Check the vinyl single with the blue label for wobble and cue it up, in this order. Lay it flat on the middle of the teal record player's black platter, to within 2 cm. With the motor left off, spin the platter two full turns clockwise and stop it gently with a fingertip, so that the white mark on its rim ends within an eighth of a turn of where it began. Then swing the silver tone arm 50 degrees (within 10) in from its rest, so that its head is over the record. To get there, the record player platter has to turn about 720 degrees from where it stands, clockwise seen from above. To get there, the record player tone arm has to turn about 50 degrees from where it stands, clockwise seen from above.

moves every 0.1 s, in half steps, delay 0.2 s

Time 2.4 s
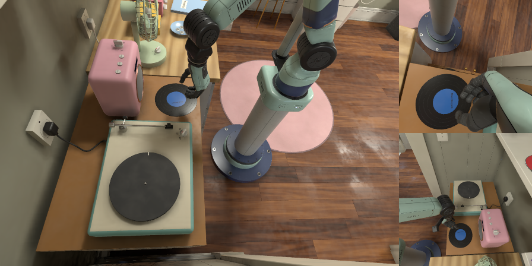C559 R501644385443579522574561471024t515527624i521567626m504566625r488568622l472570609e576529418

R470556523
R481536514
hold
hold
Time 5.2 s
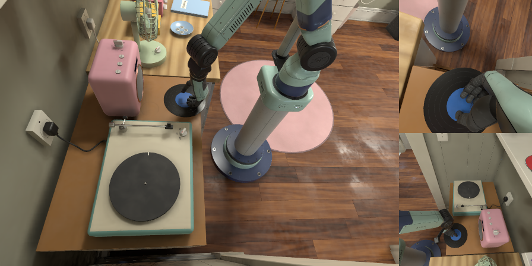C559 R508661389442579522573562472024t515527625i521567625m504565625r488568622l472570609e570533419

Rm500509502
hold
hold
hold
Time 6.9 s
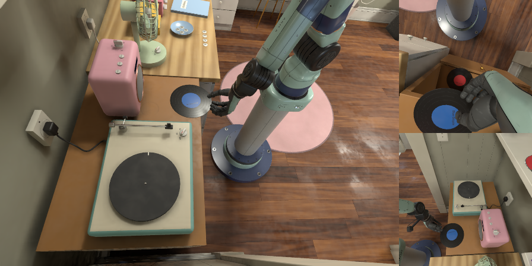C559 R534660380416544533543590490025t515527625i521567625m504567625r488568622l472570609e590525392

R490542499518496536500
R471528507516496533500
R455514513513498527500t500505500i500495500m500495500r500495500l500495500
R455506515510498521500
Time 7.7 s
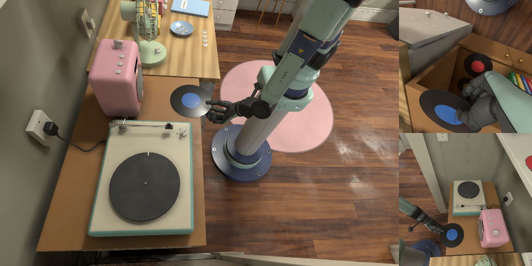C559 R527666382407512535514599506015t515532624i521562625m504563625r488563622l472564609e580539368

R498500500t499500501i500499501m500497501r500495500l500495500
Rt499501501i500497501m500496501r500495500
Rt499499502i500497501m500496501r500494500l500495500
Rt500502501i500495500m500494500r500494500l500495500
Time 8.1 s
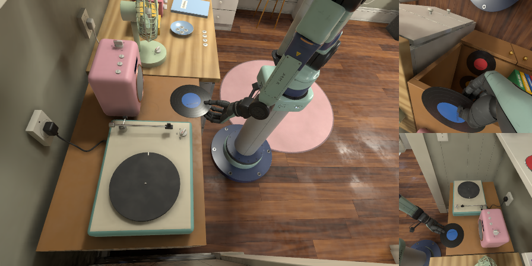C559 R526666382407511535514599506007t516538623i521559625m504560625r488560622l472562609e580539368

Rt500504500i500493499m500494499r500494500l500495500
Rt500505500m500494500l500495500
Rt501509497i500495498m500498499r500495500l501495500
Rt503525488i499488494m500495496
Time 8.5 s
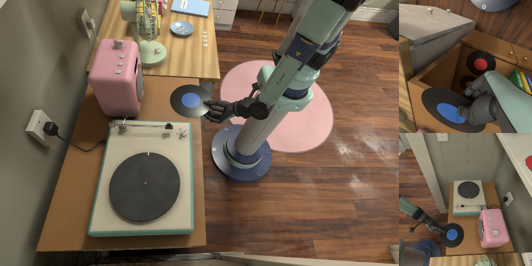C559 R526666382407511535514599506000t515539625i521554626m504553625r488552622l472555609e580539368

Rt505538477i498480489m500491493
Rt506539475i498477488m501490494r501493496l500499500
Rt505537477m501489494r502492496l500499500
Ri498476488r502492496
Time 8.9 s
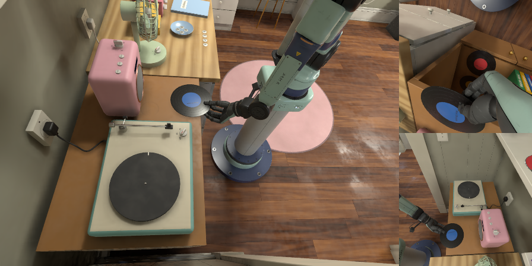C559 R526666382407511535514599506000t516543623i521554625m503552624r487551623l473551609e580539368

hold
Ri499475487m502490495
R500494500
R500484498
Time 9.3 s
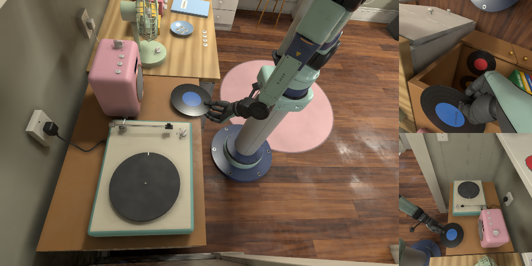C559 R526666382407511535514599506000t516543623i521554625m503552624r488549622l473550609e580539368

R497462494500498500500
R495442487500496498500
R489416475501494494500
R486398463503492492500r500496498
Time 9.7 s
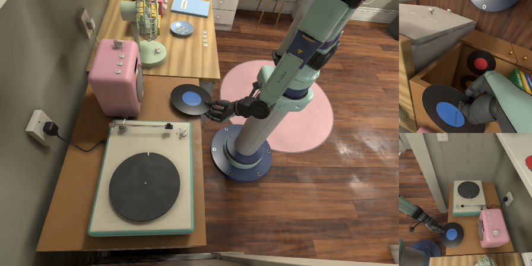C559 R526662381407511535514599507000t516543623i520555625m505551624r488547621l473550609e583536371

R481386450505490489500
R477384440505488489500
R470396425505484491500t503536478i499474486r501497499
R466412409505480493500
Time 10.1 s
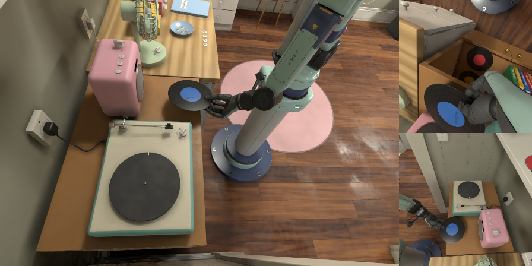C559 R524647375406514531518598509000t516543623i520555625m505551624r487547621l473550609e595526384

R458434394504474496500e503496514
R453452380502470498500
R450464373500468500500
R450472369500466500500
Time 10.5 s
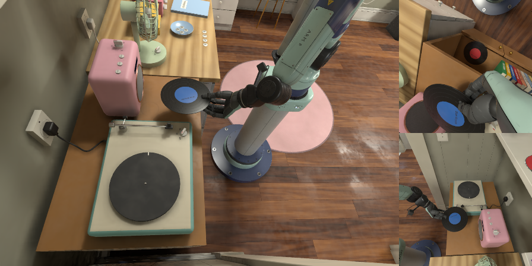C559 R518633358403518518520597514000t516543623i521554625m505551624r488548622l473550609e598524389

R450480367500468498500
R448490369501470494500
R448502369501474492500
R448512369501476488500
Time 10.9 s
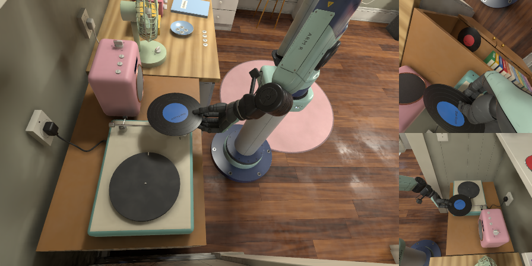C559 R510630336402519502519597517000t516543623i521554625m505551624r488548622l473550609e593527383

R448518371502478486500e430550451
R450522371502480484500e427558454
R451522379502482484500
R456520390500484486500t502535478r501496498
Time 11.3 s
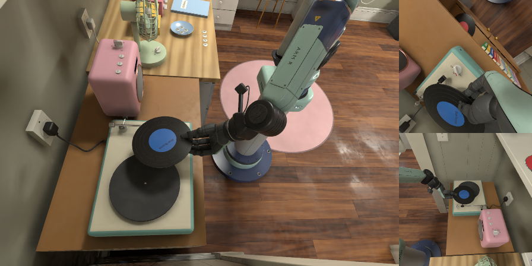C559 R503632317404525491523595521000t516543623i521554625m505551624r488548622l473550609e582534375

R465516413501486488500
R475512436
R486506463500494496500
hold
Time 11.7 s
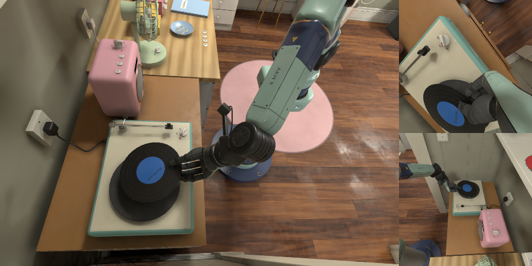C559 R496635299407534483529593524000t516543623i521554625m505551624r488548622l473550609e574543369

R497500494
hold
hold
hold
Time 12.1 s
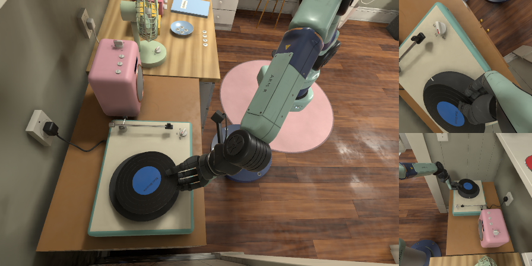C559 R495636297408534482529592524000t516543623i521554625m505551624r488548622l473550609e573544368

R500504500502500500500t502535479m499491495r501495497
R500508500504500500500
R498514498508500501500
R498520498512500501500t502535479m502492496
R498520498512500501500
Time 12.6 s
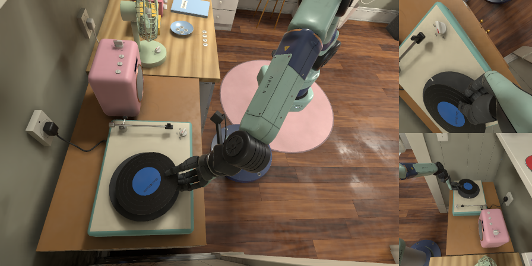C559 R495637297408535483530592526000t516543623i521554625m503551624r488547621l473550609e572545367

R498516498510500499500
R498510500506502495500
R498504500503502490500t500527486i499480490m500494497r500496498
R498500500500502482500t500510496i500493497m500498499r500499499
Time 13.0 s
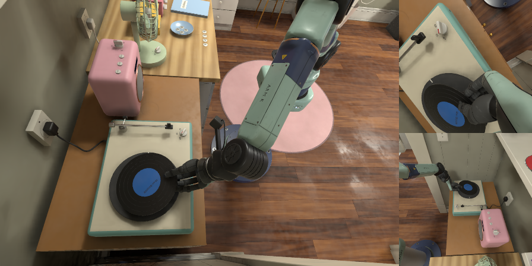C559 R494640297408536485531590531000t516543623i521554625m505551624r488547621l473550609e571547364

R498502498497504472500t500499500i500501500m500501500r500501500l500501500
R496502498496504466500t500497500i501503500m500503500r500504500l500504500
R494502499496506462500t500500499i500500499m500501500r500501500l500501500
R494500499498504462500t500499500i500501500m500502500r500502500l500503500
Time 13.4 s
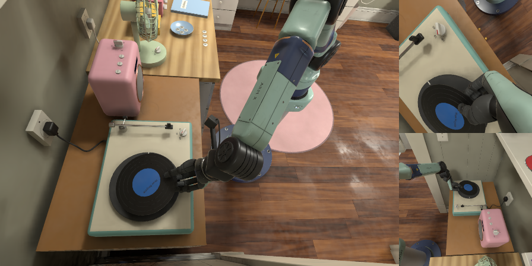C559 R494640296413547486542586530000t516540623i521557626m505553625r488549621l473552609e567549366

R492500499498504462500t500494500i500506500m500506500r500508501l500507500
R492500499498504462500t499487501i500511500m500511500r500513500l500513500
R492500499496506462500t499490501i500506500m500507501r500513500l500510500
R492500499496506462500t499490501i500506500m499509501r500510500l500511500
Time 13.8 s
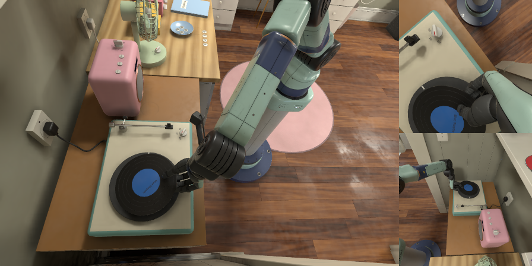C559 R494641296426566488561574528016t516532624i521565625m505562625r488560622l472562609e561554369

R490500499496506462500i500504500m499506500r500508500l500508500
R488498501496506462500t500494500i500505500m499507500r500507500l500508500
R488498501498504462500t500496500
R486500501498504462500t500495500i500505500m500506500r500505500l500505500
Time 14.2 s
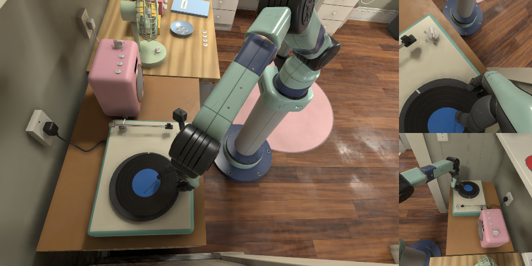C559 R493641296441580489576560524031t515524624i521570626m504570625r488570622l472572609e554561369

R490500501498504464500t500495500i500504500r500505500l500505500
R500500502497504472500t500495500i500505500m500505500r500505500l500505500
R515500504
R529498507
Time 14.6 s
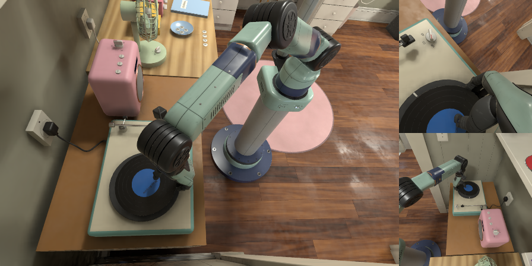C559 R492642297455589489586546522040t515519624i521575626m504575625r488575622l472577609e549571367

R537500508t500499500
R529500507
R519500506
hold
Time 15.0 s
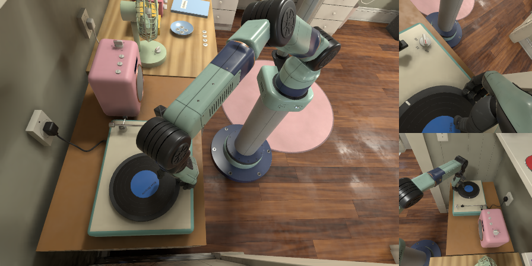C559 R497642298458590489587544522044t515518624i521577626m504576625r488577622l472579609e550567369

hold
R500500500
hold
R500498500
R502490500499500506500
R504480502495500513500
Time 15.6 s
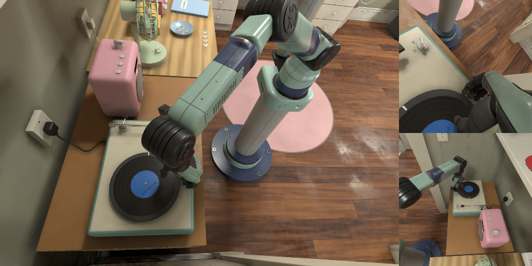C559 R498642298458590489587544522044t515517624i521577626m504576625r488577622l472579609e550566370

R507466505492500521500
R505460508487498530500e529428547
R501460512484498536500
R498466514482498540500
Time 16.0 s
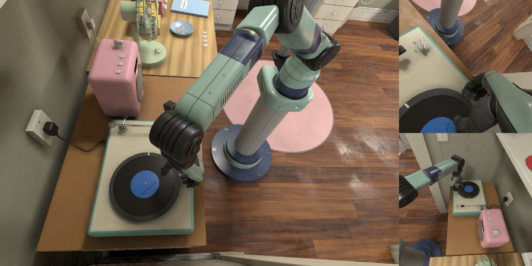C559 R498636298447584485581555520044t515517624i521577626m504576625r488577622l472579609e553559374

R494472515482498542500
R490476515483498544500
R488478515483498544500
R488480515483498544500
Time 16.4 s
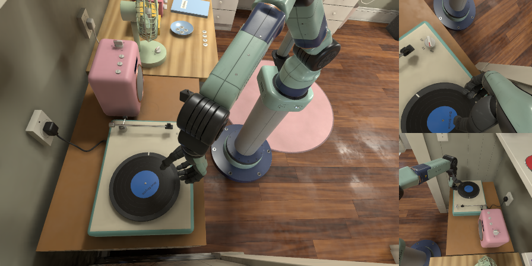C559 R496631300430567477566574514044t515517624i521577626m504576625r488577622l472579609e560547382

R488480515482498542500
R489480513482498540500
R491484511486498534500
R495488509489498525500
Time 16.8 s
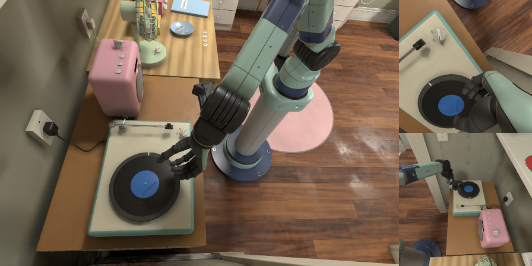C559 R494628302418549471549587507044t515517624i521577626m504576625r488577622l472579609e568539386

R496492504
R498496502497500508500
hold
hold
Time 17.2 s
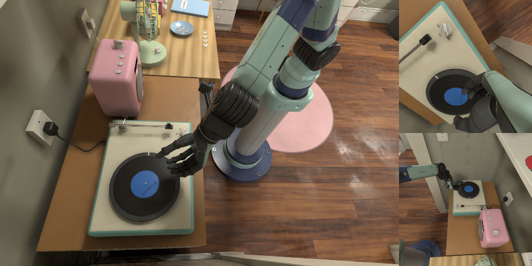C559 R493626303413538469539592503044t515517624i521577626m504576625r488577622l472579609e572535386

hold
hold
Rt505502501i500504500m500501500
Rt529517498i501519499m500513503r500505501l500501500
Rt549538486i503540492m500539500r499517501l497508499
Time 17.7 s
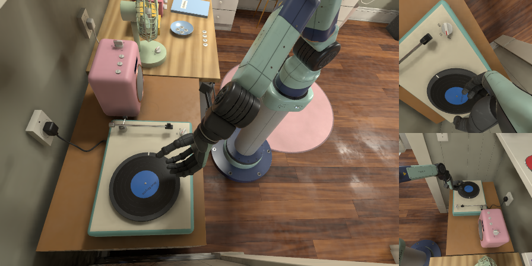C559 R493626303413537469538592503045t518518625i521579626m504577625r488577622l472579609e573535386

Rt548557468i505557475m500560488r497548491l493521494
Rt520565456i504542477m501559476r496553483l490533484
Rt492553461m501538477r497541481l491532480
Rt485530478i501509492l495520486
